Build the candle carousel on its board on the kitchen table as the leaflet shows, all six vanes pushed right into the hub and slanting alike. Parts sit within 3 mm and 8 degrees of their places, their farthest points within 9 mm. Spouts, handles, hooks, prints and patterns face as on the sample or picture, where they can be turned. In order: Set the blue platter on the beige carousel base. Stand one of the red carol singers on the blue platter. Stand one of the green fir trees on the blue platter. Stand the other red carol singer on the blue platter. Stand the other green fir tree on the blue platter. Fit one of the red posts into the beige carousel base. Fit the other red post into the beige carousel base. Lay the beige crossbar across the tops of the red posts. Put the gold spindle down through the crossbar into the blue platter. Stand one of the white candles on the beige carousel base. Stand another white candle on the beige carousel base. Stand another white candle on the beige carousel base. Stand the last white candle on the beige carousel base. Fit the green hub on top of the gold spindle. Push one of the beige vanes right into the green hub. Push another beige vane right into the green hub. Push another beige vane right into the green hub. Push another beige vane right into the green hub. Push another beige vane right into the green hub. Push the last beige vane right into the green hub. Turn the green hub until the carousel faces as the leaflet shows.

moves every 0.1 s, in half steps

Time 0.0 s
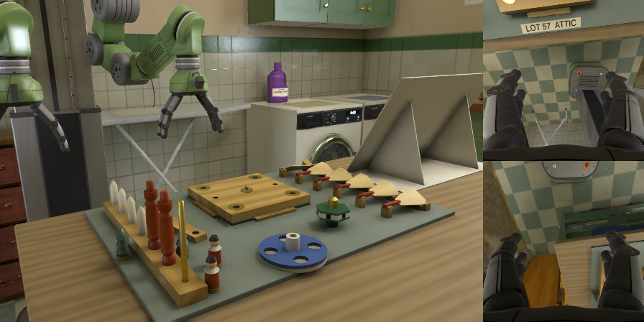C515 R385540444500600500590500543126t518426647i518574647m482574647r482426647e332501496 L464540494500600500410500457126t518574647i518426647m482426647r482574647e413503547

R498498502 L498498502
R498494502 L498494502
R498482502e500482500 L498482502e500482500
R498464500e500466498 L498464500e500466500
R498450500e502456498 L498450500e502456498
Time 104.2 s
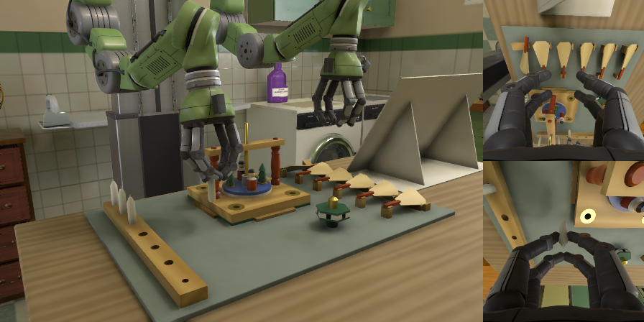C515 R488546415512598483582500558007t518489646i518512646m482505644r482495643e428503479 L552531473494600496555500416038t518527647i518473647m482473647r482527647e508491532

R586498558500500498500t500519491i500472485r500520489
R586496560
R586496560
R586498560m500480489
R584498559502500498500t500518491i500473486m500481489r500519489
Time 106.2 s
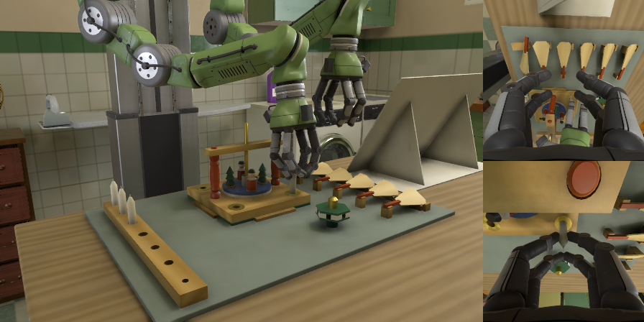C515 R526554440511598483582501557007t518489646i518512646m482505644r482495644e449500481 L552531473494600496555500416038t518527647i518473647m482473647r482527647e508491532

R496522500
R496518500
R496506500
R496502500t500517492i500475487m500482490r500518490
R498500500t500518491i500473486m500481489r500519489
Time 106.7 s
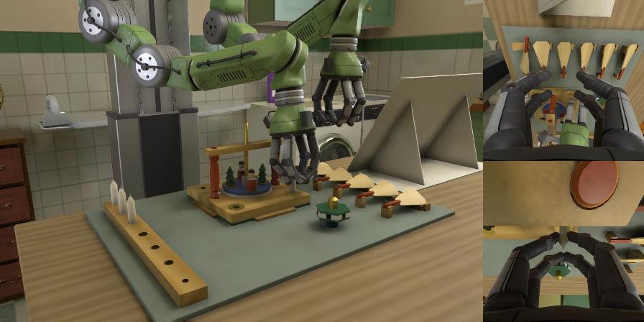C515 R526557441511598484582500557007t518489646i518512646m482505644r482495644e448500481 L552531473494600496555500416038t518527647i518473647m482473647r482527647e508491532

hold
hold
hold
Rt500514494i500480491m500485493r500515493
R496498500t500505498i500493498m500495498r500505498
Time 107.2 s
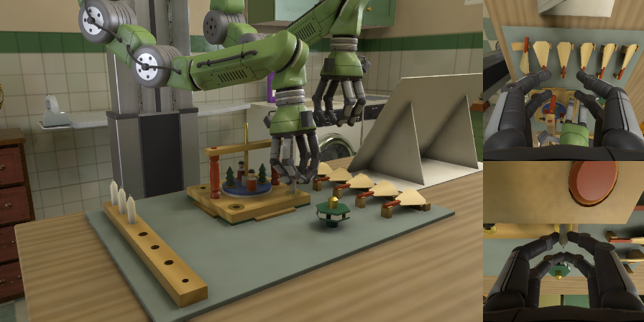C515 R526557440511598484582501557008t518488646i518512646m482505644r482495644e449500481 L552531473494600496555500416038t518527647i518473647m482473647r482527647e508491532

Rt500499500i500501500m500501500r500499500
Rt500499500
Rt500498500i500501500m500501500r500499500
Rt500498500i500502500m500502500r500498500
Rt500494500i500505500m500507501r500493501
R496494502t500490500i500511500m500514501r500486501
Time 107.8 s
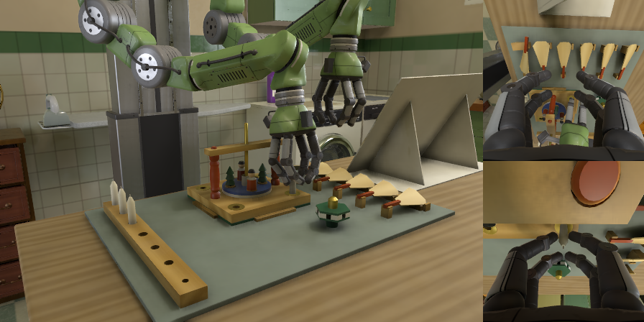C515 R526557440511598483582501557018t518483646i518517646m482511645r482489645e448500481 L552531473494600496555500416038t518527647i518473647m482473647r482527647e508491532

R498482502i500509500m500514502r500486502
R496470498
R487450491m500505501r500495501
R474438482m500503500r500497500
R448454463r500498500
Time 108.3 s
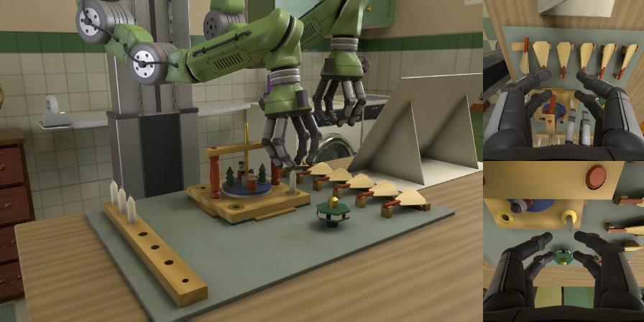C515 R522545437511598483582500557033t518476646i518525647m482524646r482476646e447499481 L552531473494600496555500416038t518527647i518473647m482473647r482527647e508491532

R425480445
R412496438
R412500436
R410500440500502500500
R407498446
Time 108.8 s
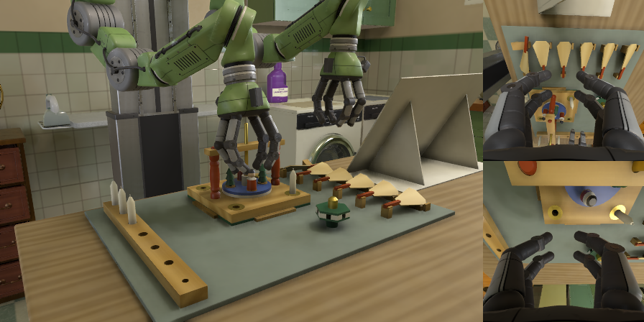C515 R499544420512598484583499556033t518476646i518525647m482524646r482476646e435502478 L552531473494600496555500416038t518527647i518473647m482473647r482527647e508491532

R405500454
R402500461e455502508 Le502502498
R399500467
R397500471498502500500
R396500477
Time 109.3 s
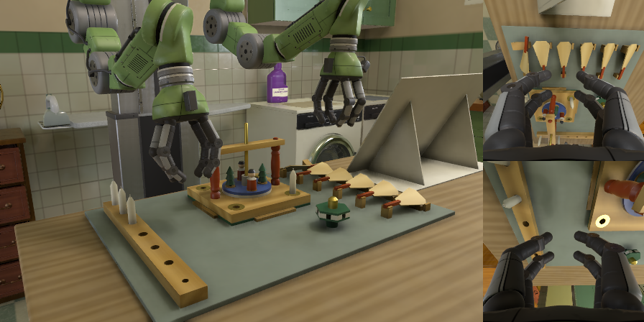C515 R472544410512598483583499556033t518476646i518525647m482524646r482476646e422503481 L552531473494600496555500416038t518527647i518473647m482473647r482527647e508492532

R396502479
R404512483
R416526486
R443546491
R474558496
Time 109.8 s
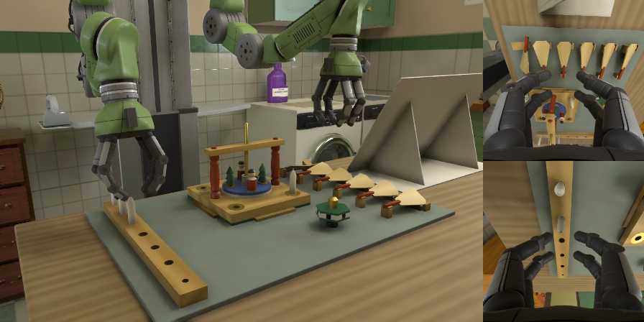C515 R451552406512598483583499556033t518476646i518525647m482524646r482476646e414506486 L552531473494600496555500416038t518527647i518473647m482473647r482527647e508492532

R492550501
R498532502
R498516502
hold
hold
hold
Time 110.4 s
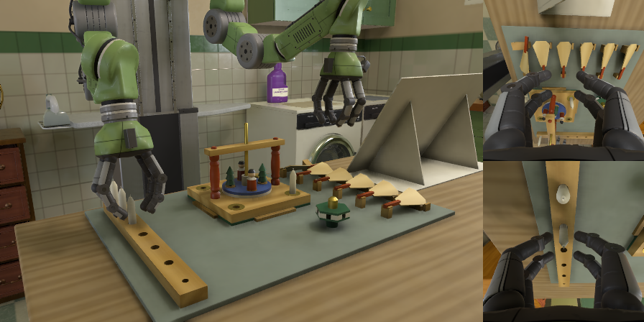C515 R450559406512598483583500556033t518476646i518525647m482524646r482476646e413508487 L552531473494600496555500416038t518527647i518473647m482473647r482527647e508492532

R500496504498500500500
R500494504
R498494504
hold
hold
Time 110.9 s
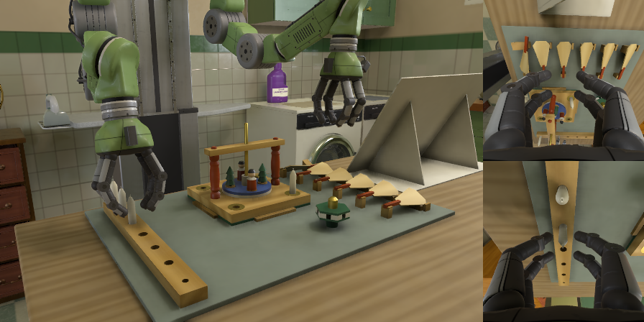C515 R450558406511598482583500556033t518476646i518525647m482524646r482476646e413508488 L552531473494600496555500416038t518527647i518473647m482473647r482527647e508492532

hold
Rt501505500i500495500m500495500r500505500
Rt501511500i500489500m500489500r500510500
Rt500511500i500488500m500489500r500511500
Rt500502500i500498500m500498500r500502500
Rt500509497i500486495m500486495r500514495
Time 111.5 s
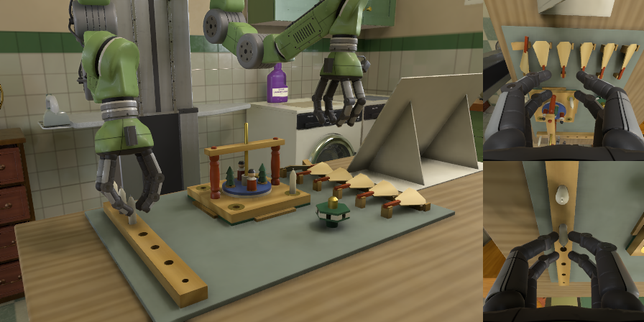C515 R450558406511598482583500556014t518485646i518515647m482515646r482485646e413508488 L552531473494600496555500416038t518527647i518473647m482473647r482527647e508492532

Rt500521490i500470484m500470485r500530485
Rt500532481i500457470m500458471r500542471
Rt500532480i500458469m500465474r500535474
hold
Rt500530481i500459470m500467475r500533476
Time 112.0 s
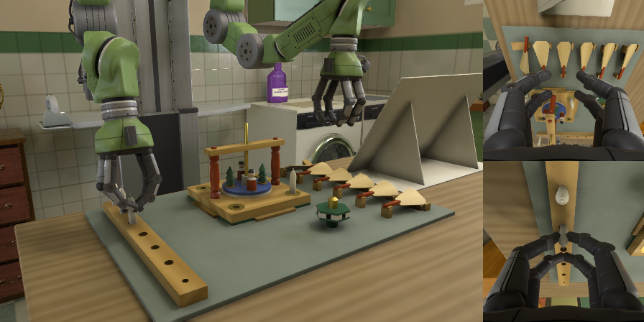C515 R450558406511598482583500556006t519489645i518511645m482505642r482495642e413508488 L552531473494600496555500416038t518527647i518473647m482473647r482527647e508492532

R500492500t500529482i500459471m500467476r500532477
R500480500i500460472m500468477
R506462503
R517442509t500528483i500460473m500468478r500531478
R544446516500502500500
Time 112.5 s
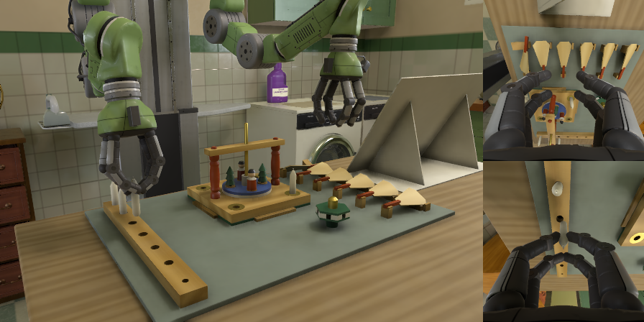C515 R453548407512598482583500556006t519489645i518511645m482505642r482495642e414506487 L552531473494600496555500416038t518527647i518473647m482473647r482527647e508492532

R577470525500504500500i500461473m500469478
R595490531500506500500r500531479
R602498535i500461474
R602498535502504498500
R602496535502506498500
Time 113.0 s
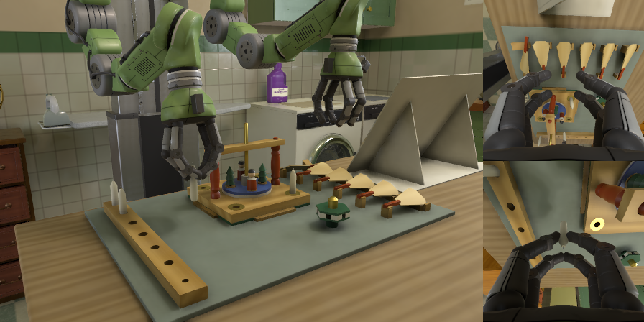C515 R480546416510598482586501551006t519489645i518511645m482505642r482495642e422505483 L552531473494600496555500416038t518527647i518473647m482473647r482527647e508492532

R595500531t500527484m500470479r500530479
R587504528500504498500
R560512523i500462475r500530480
R527520512
R506520503
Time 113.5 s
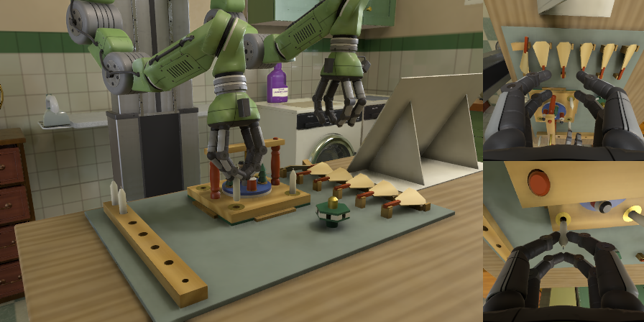C515 R496549421510598482587501549006t519489645i518511645m482505642r482495642e431504480 L552531473494600496555500416038t518527647i518473647m482473647r482527647e508492532

hold
hold
hold
hold
R496508500e502514498
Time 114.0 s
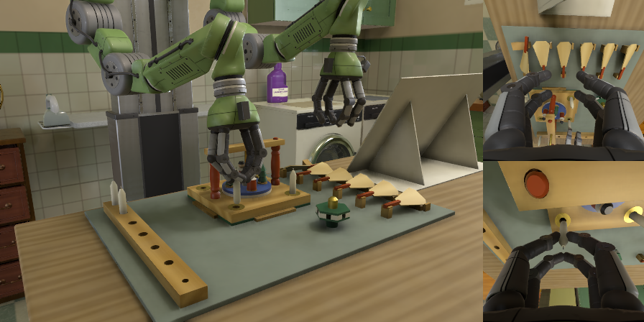C515 R496550421510598482587500549006t519489645i518511645m482505642r482495642e431504480 L552531473494600496555500416038t518527647i518473647m482473647r482527647e508492532

R494514503500500502500e500514500
R496514502
R498510500
R498518500
R498522500
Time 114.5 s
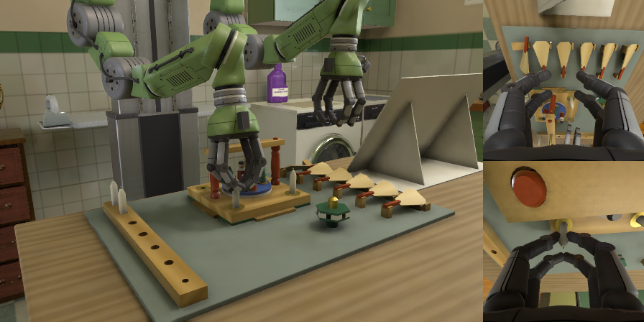C515 R496555421509598482587501549006t519489645i518511645m482505642r482495642e431507480 L552531473494600496555500416038t518527647i518473647m482473647r482527647e508492532

R496522502
R496518500
R498506500
R498502502
R498500500
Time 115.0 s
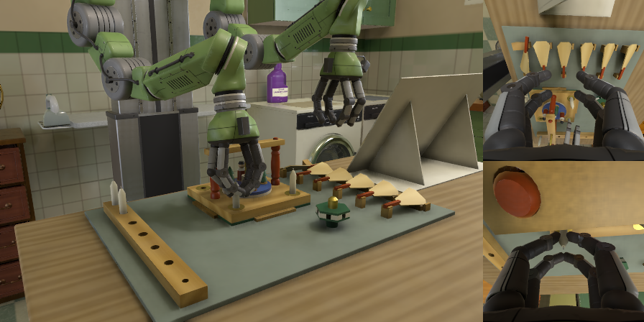C515 R496557421509598482587501549006t519489645i518511645m482505642r482495642e431507481 L552531473494600496555500416038t518527647i518473647m482473647r482527647e508492532

hold
hold
hold
Rt500521489i501470483m500476486r500524486
R496500502t500507497i500489496m500491496r500509496
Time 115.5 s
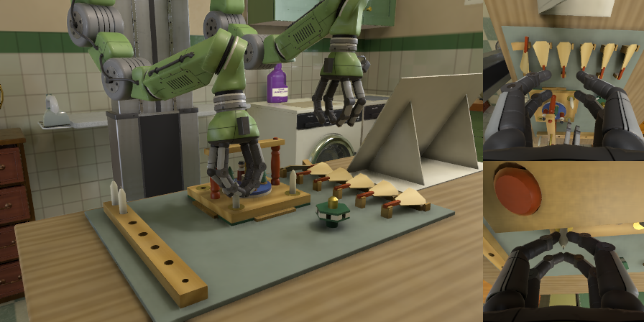C515 R496557421510598482587501549006t519489645i518512645m482505643r482495643e430507481 L552531473494600496555500416038t518527647i518473647m482473647r482527647e508492532

Rt500499500i500500501m500501500r500499500
Rt500499500i500501500
Rt500499500i500501500m500501500r500499500
Rt500498499i500502499m500501499r500499499
R498498502t500494500i500505500m500507501r500493501
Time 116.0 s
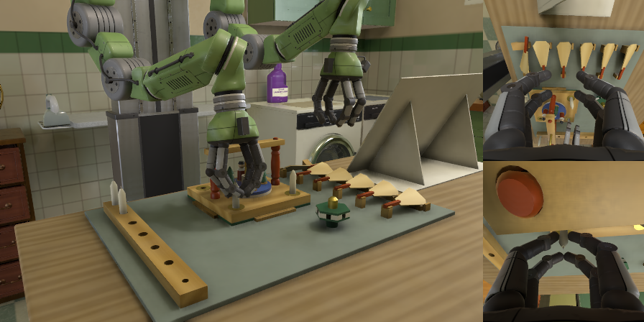C515 R496557421509598482587501549013t519486645i518515646m482508643r482492643e430507481 L552531473494600496555500416038t518527647i518473647m482473647r482527647e508492532

R498492502t500489500i500511500m500513502r500487502
R500482500t500491501i500509501m500514503r500486503
R496470500m500511502r500489502
R486452495
R469442487500496500500r500497501
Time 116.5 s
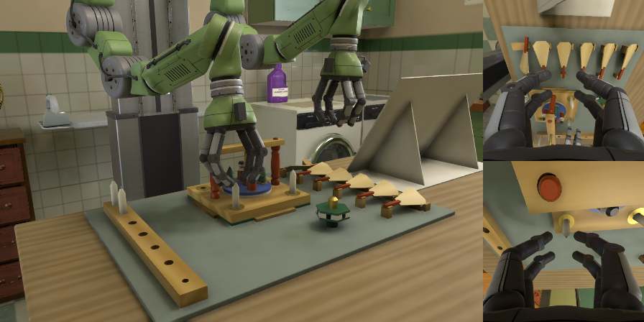C515 R494549420510598482587501549032t519476646i518524646m482523646r482477646e430506480 L552531473494600496555500416038t518527647i518473647m482473647r482527647e508492532

R440460475500492500500m500502501
R413488466500490500500
R401504467500488500500
R397508473500488500500
R395510490500488500500
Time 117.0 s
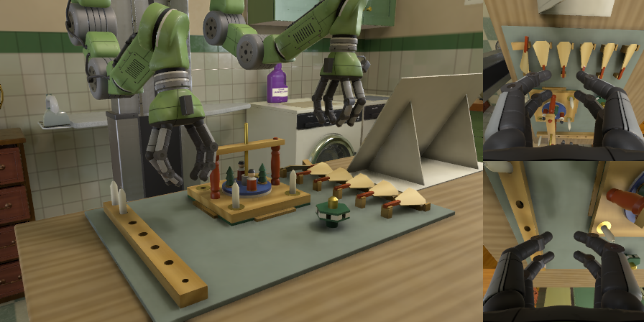C515 R470547413513598483581500558032t519476646i518524646m482525647r482476647e420507483 L552531473494600496555500416038t518527647i518473647m482473647r482527647e508492532

R394510506500488500500
R395510520500488502500
R402512529500488502500
R422528527500490502500
R445546519500494502500
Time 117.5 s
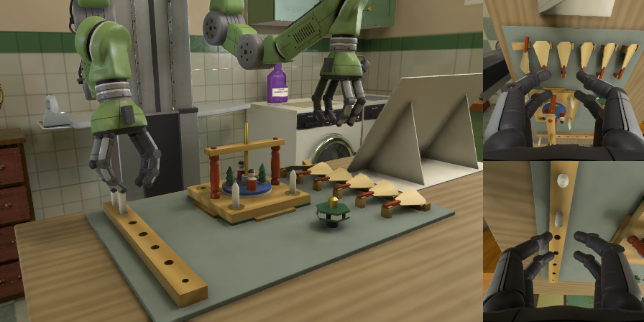C515 R445552418514598485574499567032t519476646i518524646m482525647r482476647e409509496 L552531473494600496555500416038t518527647i518473647m482473647r482527647e508492532

R473546509
R492532503
R500516502
R500504502498500500500
hold
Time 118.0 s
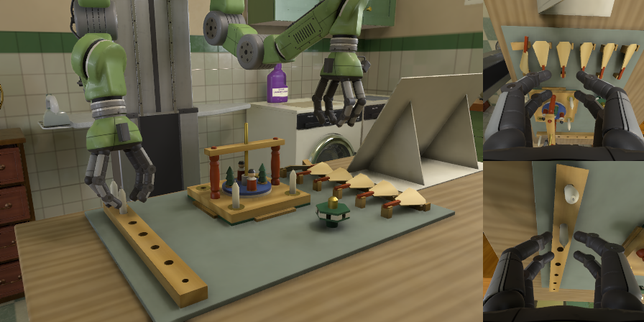C515 R443558418514598484574500567032t519476646i518524646m482525647r482476647e408510499 L552531473494600496555500416038t518527647i518473647m482473647r482527647e508492532

hold
R500496504
hold
hold
R498498502
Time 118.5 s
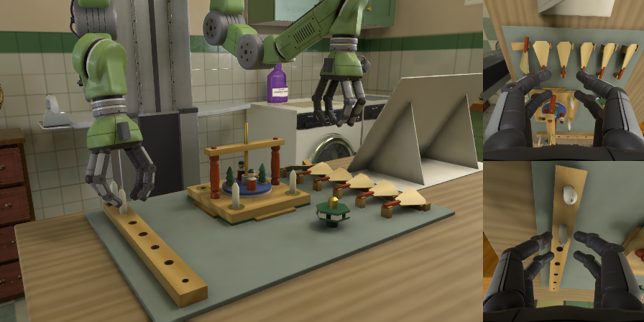C515 R443558418514598484574500567032t519476646i518524646m482525647r482476647e408510500 L552531473494600496555500416038t518527647i518473647m482473647r482527647e508492532

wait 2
Rt500502500i500498500m500497500r500503500
Rt500507500i500492500m500491500r500508500
Rt500511500i500488500m500487500r500512500
Rt500511501i500489500m500489500r500511500
Rt500507498i500488496m500487495r500512496
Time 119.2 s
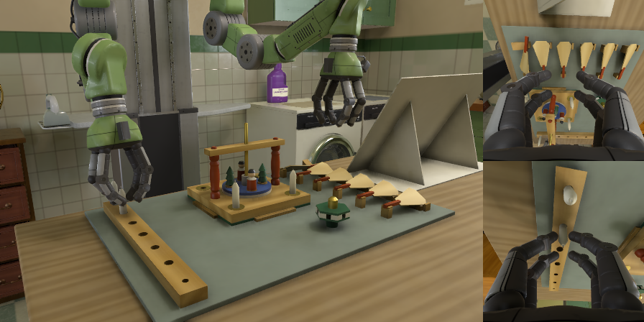C515 R443558419514598484574500567012t519486647i518514647m482514647r482486647e408510500 L552531473494600496555500416038t518527647i518473647m482473647r482527647e508492532

Rt500501500i500499500m500497500r500502500
Rt500507497i500491497m500491497r500508497
Rt500518492i500478489m500481490r500520490
Rt500527485i500464477m500467478r500533478
Ri500463477
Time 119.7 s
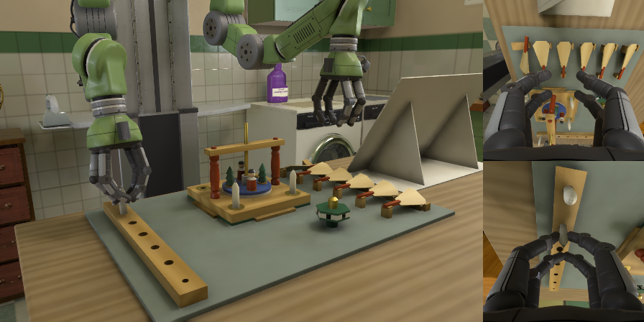C515 R443558419514598484574500567007t519489646i518512646m482505644r482495644e408510500 L552531473494600496555500416038t518527647i518473647m482473647r482527647e508492532

Rt500523488i500466480m500473483r500527483
Rt499522489i500468482m500475484r500525485
R500496500t499521489i500470483m500476485r500524486
R500486500t500520490i500470484m500477486r500523487
R500472504t500519490i500471485m500478487r500522487
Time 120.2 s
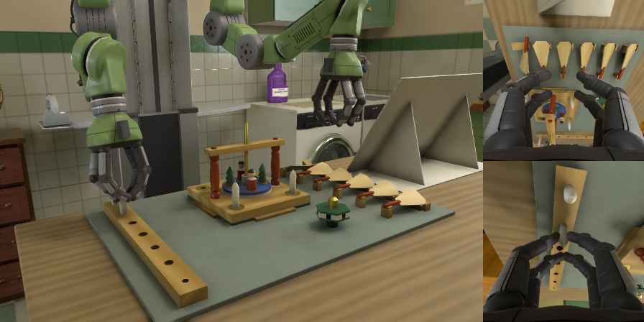C515 R443557418514598484574500567007t518489646i518512646m482505644r482495644e408510499 L552531473494600496555500416038t518527647i518473647m482473647r482527647e508492532

R507452513t500519491i500472486m500479488r500521488
R518440526t500518491i500473485
R539456553502498500500i500473486m500480489r500520489
R557484577i500474486m500481489
R564496585500498500500t500517492i500475487r500519490
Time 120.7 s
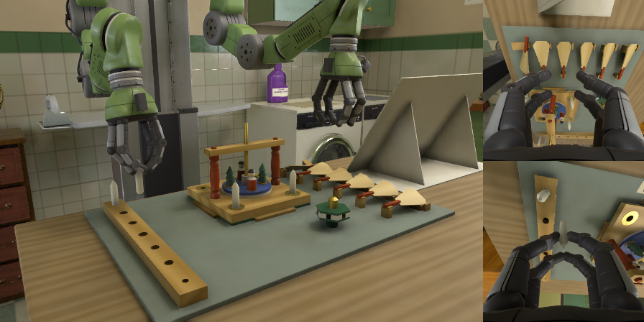C515 R451546429514598485574500568007t519489646i518512646m482505644r482495644e406508503 L552531473494600496555500416038t518527647i518473647m482473647r482527647e508492532

R568498584500496500500m500481490
R572500582m500482490r500518490
R575500577502498498500t500516492
R581498571502498498500i500476488
R584500567
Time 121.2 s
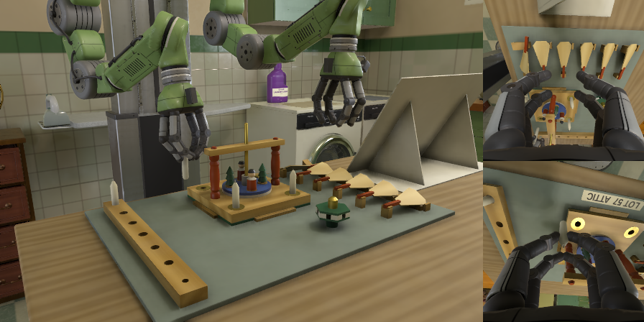C515 R471546450514598484572501569007t519489646i518512646m482505644r482494644e403508502 L552531473494600496555500416038t518527647i518473647m482473647r482527647e509492531

R590500562502496498500e536500473
R593498556e550498473
R595498552e566498476
R595500550502498498500e572500479
R588502544e569496486
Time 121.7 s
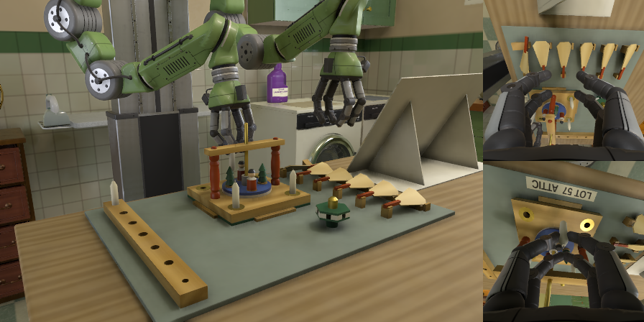C515 R494546464514598485571501570007t519489646i518512646m482505644r482494644e417508496 L552531473494600496555500416038t518527647i518473647m482473647r482527647e508492532

R576508535502498498500
R546516520
R517522509
R502516502
hold
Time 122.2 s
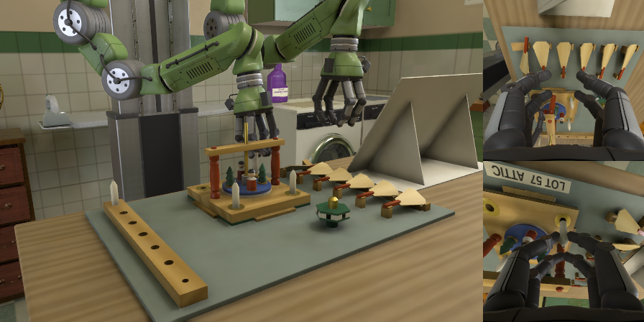C515 R508550471514598486570500571007t519489646i518512646m482505644r482494644e425508495 L552531473494600496555500416038t518527647i518473647m482473647r482527647e508492532

hold
hold
R498508500
R496514500
R496514500
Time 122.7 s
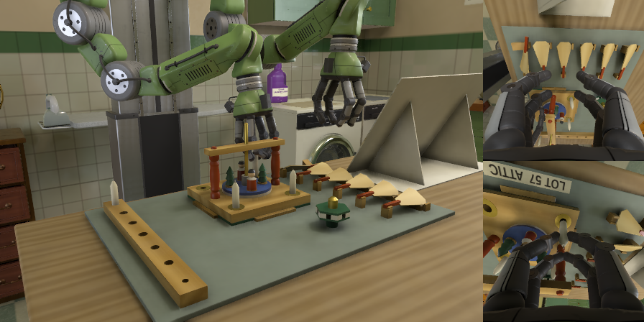C515 R507552470515598486570499571007t519489646i518512646m482505644r482494644e425509495 L552531473494600496555500416038t518527647i518473647m482473647r482527647e508492532

R496514500
R498518500
R498522500
R496522500
R496518500
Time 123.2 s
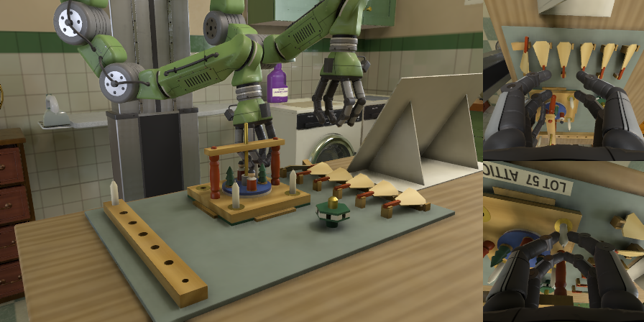C515 R507557470515598486570499571007t519489646i518512646m482505644r482494644e424510495 L552531473494600496555500416038t518527647i518473647m482473647r482527647e508492532

R496506500
R496500500i499475488
R498500500t500517492i499474486m500481489r500519489
hold
hold
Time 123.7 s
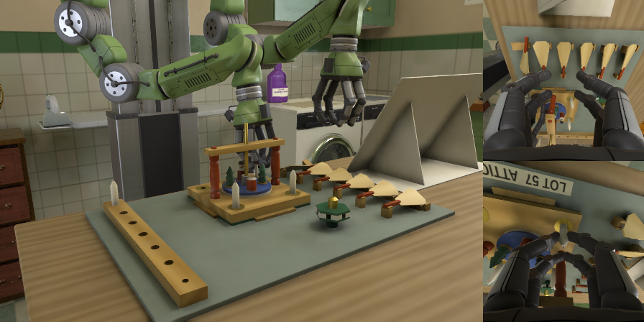C515 R507557470515598486570499571007t519489646i518512646m482505644r482494644e424510495 L552531473494600496555500416038t518527647i518473647m482473647r482527647e508492531

hold
Rt500513495i499480491m500485493r500515493
R496498502t500504499i500493498m500495498r500505498
Rt500499500i500501500m500501500r500499500
R498500500i500501500
Rt500499499i500502499m500501499r500499499
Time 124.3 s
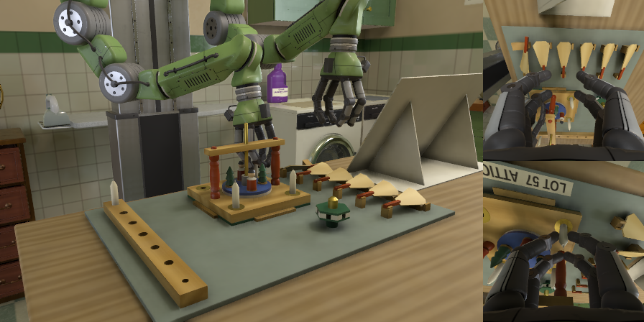C515 R507557470515598486570499571011t519487646i518514646m482507645r482493645e424510495 L552531473494600496555500416038t518527647i518473647m482473647r482527647e508492532

Rt500498500i500502500m500502500r500498500
R498498500t500494500i500505500m500507501r500493501
R498494500t500489500i500511500m500515501r500486501
R498484500t500491500i500508500m500514501r500487501
R496472500m500511501r500490501
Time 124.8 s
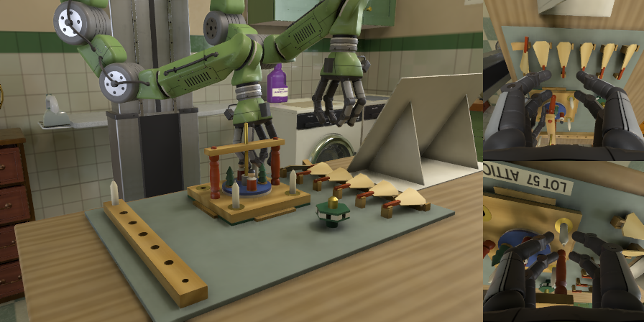C515 R507555470515598486570499571030t519477646i518523646m482519645r482481645e424510495 L552531473494600496555500416038t518527647i518473647m482473647r482527647e508492532

R490452497500504498500
R475440490498512498500m500503501r500497501
R448456477496528498500
R420482463496544496500i500501500
R408500456494550497500
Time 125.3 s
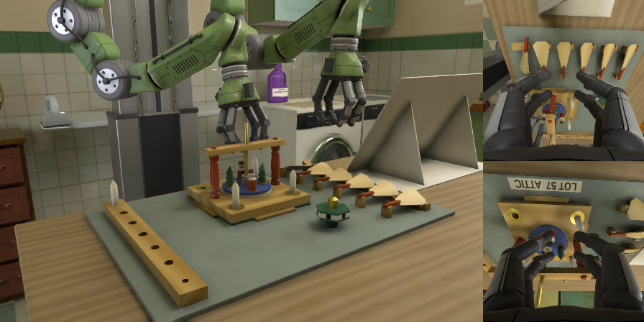C515 R497545465514597481583499556032t519476646i518524646m482524646r482476646e417509496 L552531473494600496555500416038t518527647i518473647m482473647r482527647e508492532

R405506454492552499500
R405506454492552499500
R405506454492552499500
R407506454492554501500
R407508454492554501500
